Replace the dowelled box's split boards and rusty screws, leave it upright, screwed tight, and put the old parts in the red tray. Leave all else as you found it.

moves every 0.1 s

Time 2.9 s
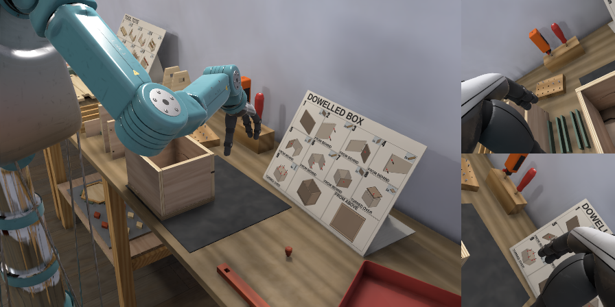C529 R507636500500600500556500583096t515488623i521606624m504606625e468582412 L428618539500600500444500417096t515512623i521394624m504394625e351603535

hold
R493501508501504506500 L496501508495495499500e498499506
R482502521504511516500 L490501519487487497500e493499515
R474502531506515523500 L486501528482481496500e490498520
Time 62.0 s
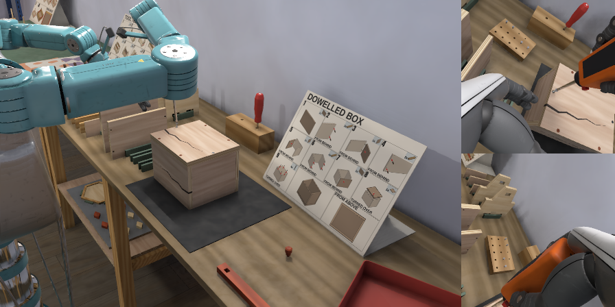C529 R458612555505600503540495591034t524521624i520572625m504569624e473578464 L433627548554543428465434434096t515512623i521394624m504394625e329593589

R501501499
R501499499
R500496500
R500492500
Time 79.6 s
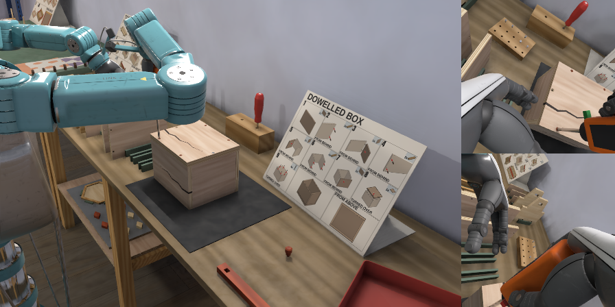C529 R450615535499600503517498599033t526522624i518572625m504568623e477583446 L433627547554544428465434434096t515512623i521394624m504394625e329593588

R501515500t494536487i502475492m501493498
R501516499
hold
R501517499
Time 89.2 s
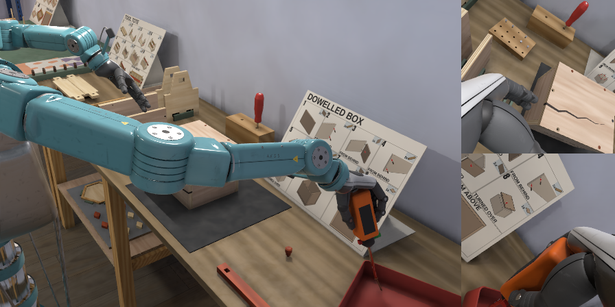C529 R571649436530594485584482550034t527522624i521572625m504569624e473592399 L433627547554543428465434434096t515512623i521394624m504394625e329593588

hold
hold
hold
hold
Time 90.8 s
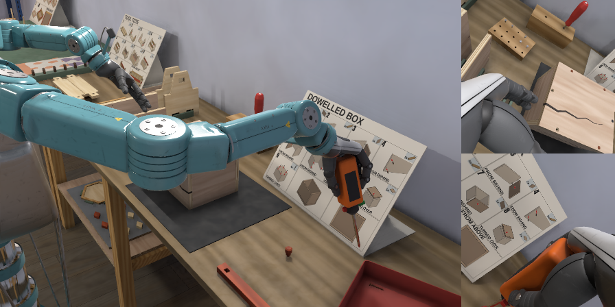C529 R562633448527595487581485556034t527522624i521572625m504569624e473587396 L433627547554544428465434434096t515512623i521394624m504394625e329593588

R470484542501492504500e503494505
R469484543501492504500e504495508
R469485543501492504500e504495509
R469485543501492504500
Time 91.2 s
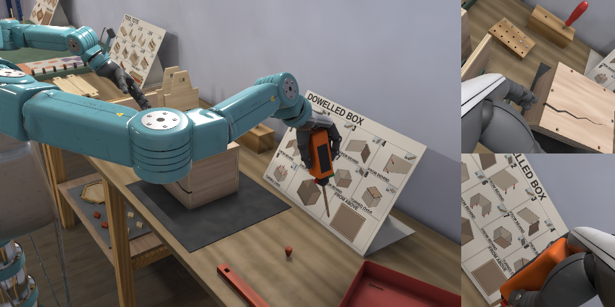C529 R549627466523597491575488565034t527522624i521572625m504569624e474585398 L433627547554544428465434434096t515512623i521394624m504394625e329593588

R470485542501493504500
R470485542501493504500
R469485542501492503500
R469484542501492503500
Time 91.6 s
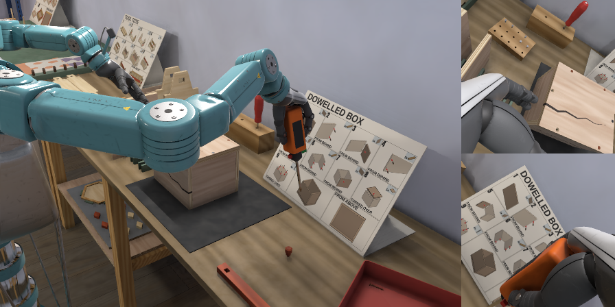C529 R536621484519598495568491573034t527522624i521572625m504569624e476585405 L433627547554544428465434434096t515512623i521394624m504394625e329593588

R470485542500492504500
R470485543500492504500
R470485542501492504500e505493528
R469485542501492504500e504491530
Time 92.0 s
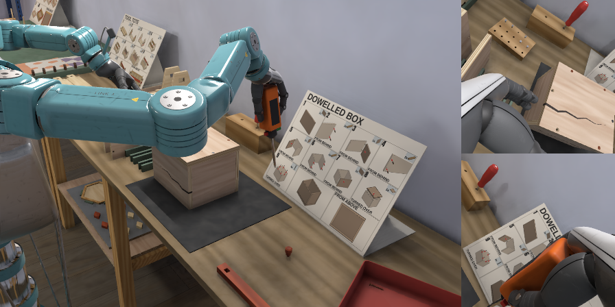C529 R523616502514599497560494580034t527522624i521572625m504569624e479583416 L433627547554544428465434434096t515512623i521394624m504394625e329593588

R469484542501492504500t497536487i499475492
R469485542501492504500
R470485542501493503500
R470486543501493503500
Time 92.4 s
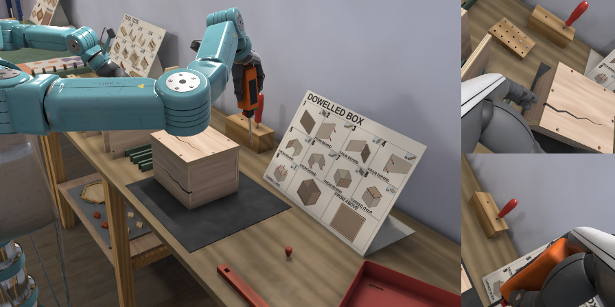C529 R510610520509600499551496586034t526522624i520572625m504569624e480580430 L433627547554544428465434434096t515512623i521394624m504394625e329593588

R470488543501492503500
R469492543501492504500
R469495543502492504500e492494536
R469498543502492503500
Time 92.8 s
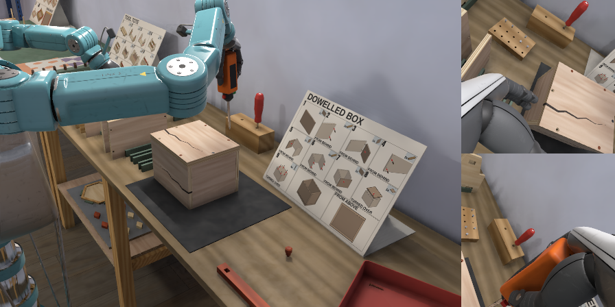C529 R497606538503600501540498591034t526522624i520572625m504569624e477579446 L433627547554544428465434434096t515512623i521394624m504394625e329593588

R469499543501492503500
R469504543501492504500
R472508540501493503500
R482510525501496502500
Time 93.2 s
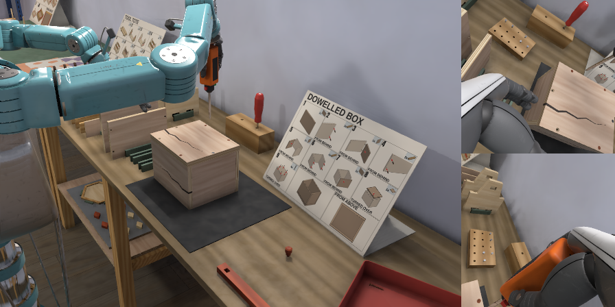C529 R485608556498600502530498595034t526522624i520572625m504569624e471579462 L433627547554544428465434434096t515512623i521394624m504394625e329593588

R493507509
R500504500
R501502498
hold
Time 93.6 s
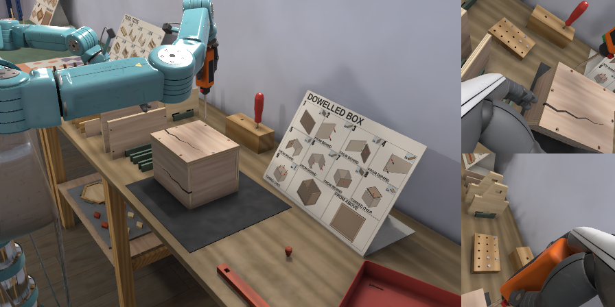C529 R483611559498600503529498596034t526522624i520572625m504569624e470580464 L433627547554544428465434434096t515512623i521394624m504394625e329593588

hold
hold
R500499500
hold
R499501500
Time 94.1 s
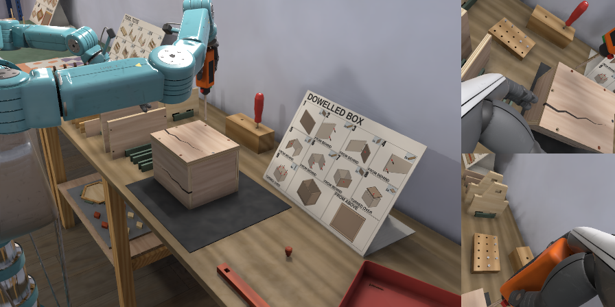C529 R483611559498600503529498596034t526522624i520572625m504569624e470580464 L433627547554544428465434434096t515512623i521394624m504394625e329593588

R499505498
R500508498
R500509499
R500508500
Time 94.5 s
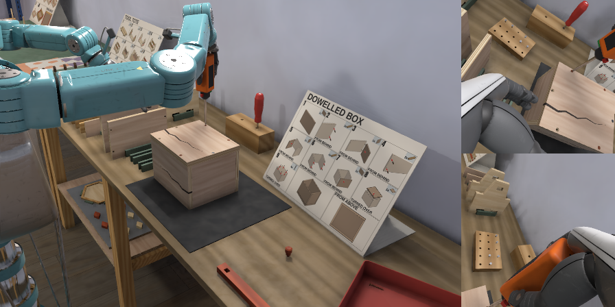C529 R483615558498600503529498596033t526522624i520572625m504569624e470582463 L433627547554544428465434434096t515512623i521394624m504394625e329593588

R500508500t496536487
R500508499
hold
R501507500499499500500
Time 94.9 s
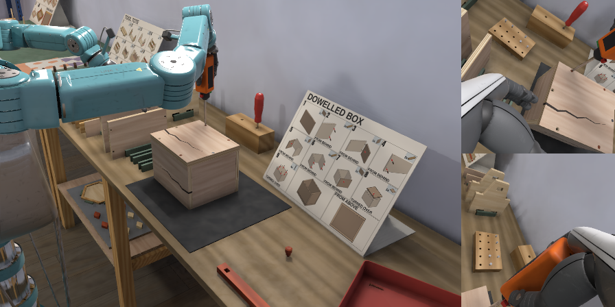C529 R483615558498600504529497596033t526522624i520572625m504569623e470583463 L433627547554544428465434434096t515512623i521394624m504394625e329593588

hold
hold
hold
R501510499
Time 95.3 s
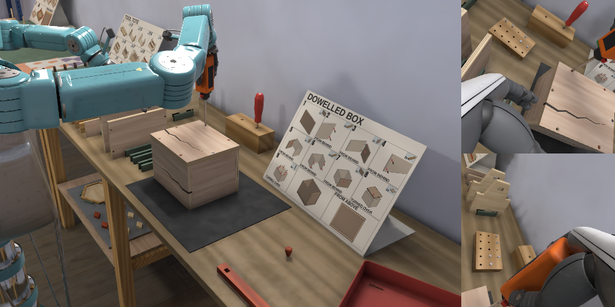C529 R483615558498600504529497596033t527522624i520572625m504569623e470583463 L433627547554544428465434434096t515512623i521394624m504394625e329593588

R501513499
R501515499
R501517500t493536487m500492498
R501517500
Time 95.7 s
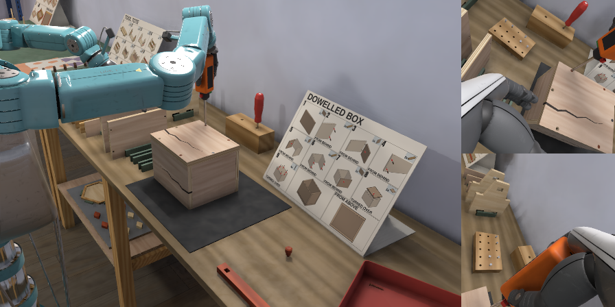C529 R482615558498600504529497596033t527522624i519572625m504568623e470583463 L433627547554544428465434434096t515512623i521394624m504394625e329593588

R501518499
R502518499
hold
R502519499
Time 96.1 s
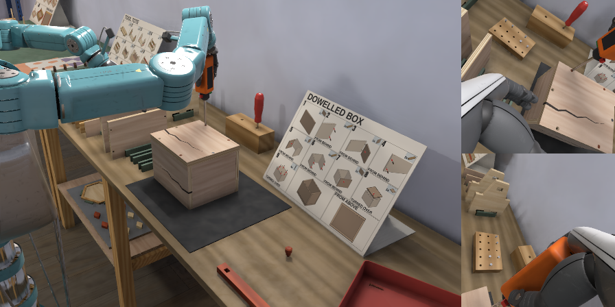C529 R482616558498600505529496595033t527522624i519572625m503568623e470584463 L433627547554544428465434434096t515512623i521394624m504394625e329593588

hold
R502520499
hold
hold
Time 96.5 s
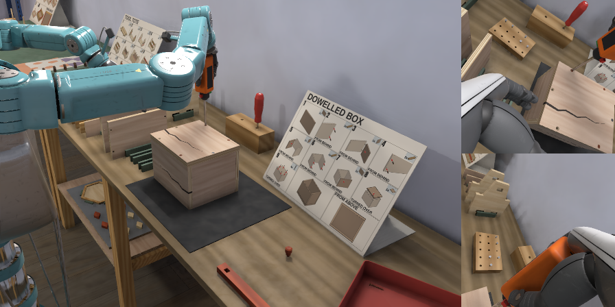C529 R482615558498600505529496596033t527522624i519572625m503568623e470584463 L433627547554544428465434434096t515512623i521394624m504394625e329593588

hold
hold
hold
R503521499
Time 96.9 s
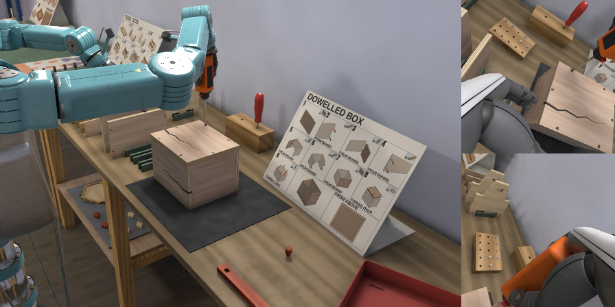C529 R482615558498600505529496596033t527522624i519572625m503568623e470583463 L433627547554544428465434434096t515512623i521394624m504394625e329593588

R503521499
hold
R502521500
hold
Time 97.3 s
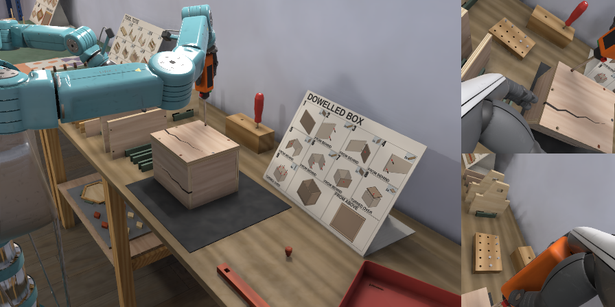C529 R482615558498600505529496596033t527522624i519572625m503568623e470583463 L433627547554544428465434434096t515512623i521394624m504394625e329593588

R503521499
R503521499
hold
hold
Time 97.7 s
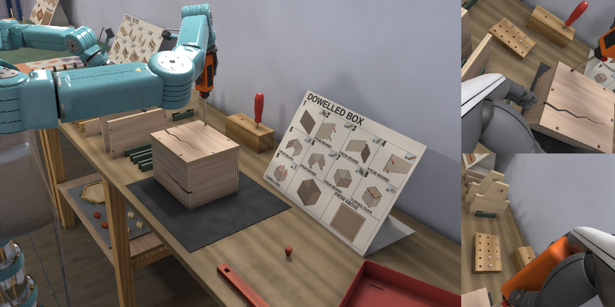C529 R482614558498600505529496596033t527522624i519572625m503568623e470583463 L433626547554544428465434434096t515512623i521394624m504394625e329593588

R503521499
hold
hold
R502521499
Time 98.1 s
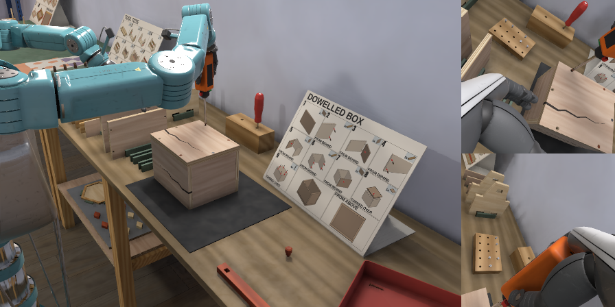C529 R482614558498600505529496596033t527522624i519572625m503568623e470583463 L433626547554544428465434434096t515512623i521394624m504394625e329593588

hold
hold
R503521499
hold
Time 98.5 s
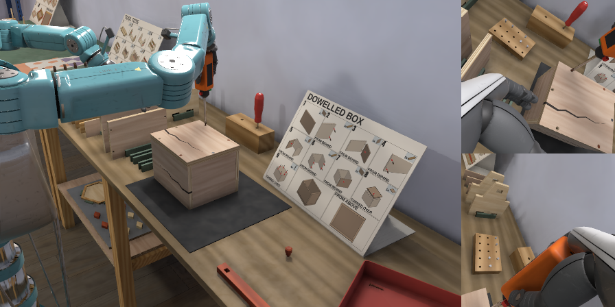C529 R482613558498600505529496596033t527522624i519572625m503568623e470583463 L433626547554544428465434434096t515512623i521394624m504394625e329593588

hold
hold
R503521499
hold
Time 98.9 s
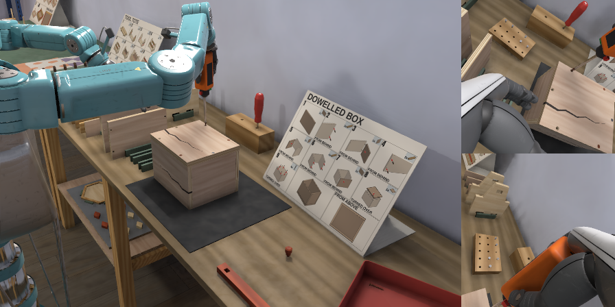C529 R482613558498600505529496596033t527522624i519572625m503568623e470583463 L433626547554544428465434434096t515512623i521394624m504394625e329593588

hold
hold
R503521499
hold
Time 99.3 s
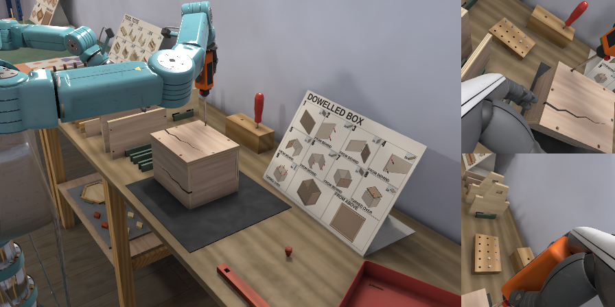C529 R482613558498600505529496596033t527522624i519572625m503568624e470582463 L433626547554544428465434434096t515512623i521394624m504394625e329593588

hold
hold
hold
hold
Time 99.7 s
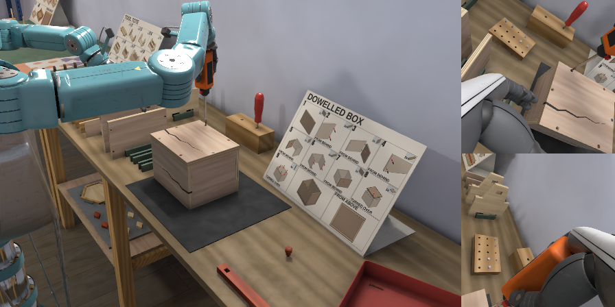C529 R482612558498600505529496596033t526522624i519572625m503568624e470582463 L433626547554544428465434434096t515512623i521394624m504394625e329593588

hold
hold
hold
hold
